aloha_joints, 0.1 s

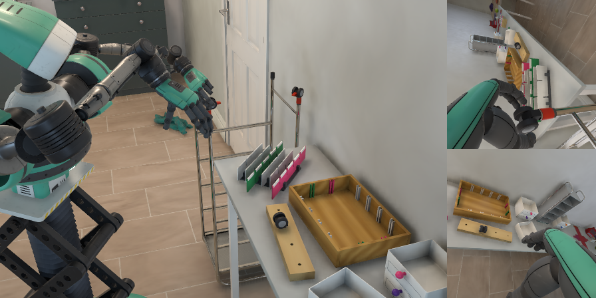R joints 119 18 -83 106 -102 96 -93, 427 57 395, 0 0 -100, 100 0 0, 96, tips 15 -12 123, 21 106 124, 4 106 125, -13 107 122, -28 104 102. L joints 85 127 -93 99 145 -53 -124, 300 613 220, 53 29 -80, -49 87 -2, 49, tips 15 -14 124, 25 -78 126, 6 -78 126, -10 -42 57, -22 -41 52. Torso joints 264. Base. Camera 830 -941 927, -26 83 -49, 96 28 -3
[1.491, 2.219, -1.620, 1.723, 2.523, -0.919, -2.172, 0.51, 0.015, -0.014, 0.124, 0.025, -0.078, 0.126, 0.006, -0.078, 0.126, -0.010, -0.042, 0.057, -0.022, -0.041, 0.052, 2.080, 0.312, -1.452, 1.853, -1.777, 1.675, -1.626, 1.00, 0.015, -0.012, 0.123, 0.021, 0.106, 0.124, 0.004, 0.106, 0.125, -0.013, 0.107, 0.122, -0.028, 0.104, 0.102, 0.264, 0.000, 0.000, 0.000]

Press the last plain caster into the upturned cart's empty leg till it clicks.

[1.490, 2.219, -1.620, 1.724, 2.523, -0.918, -2.172, 0.65, 0.015, -0.008, 0.124, 0.024, -0.085, 0.125, 0.006, -0.086, 0.125, -0.010, -0.041, 0.063, -0.021, -0.040, 0.057, 2.080, 0.312, -1.452, 1.853, -1.778, 1.675, -1.626, 1.00, 0.015, -0.012, 0.123, 0.021, 0.106, 0.124, 0.004, 0.106, 0.125, -0.013, 0.107, 0.122, -0.028, 0.104, 0.102, 0.264, 0.000, 0.000, 0.000]
